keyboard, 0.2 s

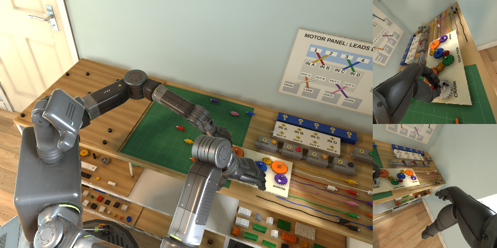R 176 734 478, 0 100 0, 96 0 26, 96, tips 15 -12 123, 21 106 124, 4 106 125, -13 107 122, -28 104 102. L 182 988 797, 0 100 0, -100 0 -8, 11, tips 15 -34 124, 24 -60 125, 6 -60 125, -10 -43 56, -22 -42 51. Base. Camera 1058, 3 72 69, 100 -4 0

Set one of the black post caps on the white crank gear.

L> f8 w1 x11
